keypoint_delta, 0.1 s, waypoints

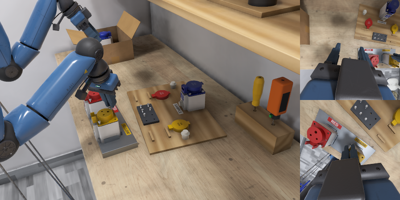R -167 487 767, 8 95 30, 93 4 -38, 8. L -241 357 1052, 51 85 13, 25 0 -97, 58. Base. Camera 614, -4 54 84, 100 7 0

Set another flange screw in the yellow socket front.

R501501501503501498495500502 L500499500 B500500500
